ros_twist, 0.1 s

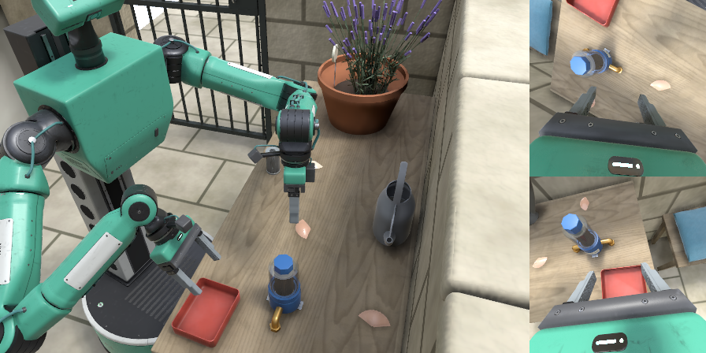R 545 -218 186, 57 12 -81, 21 -98 0, 85. L 631 22 218, 10 -21 -97, -47 85 -23, 79. Camera 1003 -616 974, -43 61 -66, 84 54 -5

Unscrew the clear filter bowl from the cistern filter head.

right_twist: {linear: {x: 0.000, y: 0.000, z: 0.000}, angular: {x: 0.00, y: 0.00, z: 0.00}}
right_gripper: {position: 0.085}
left_twist: {linear: {x: 0.040, y: -0.133, z: -0.022}, angular: {x: 0.35, y: 0.07, z: -0.58}}
left_gripper: {position: 0.076}
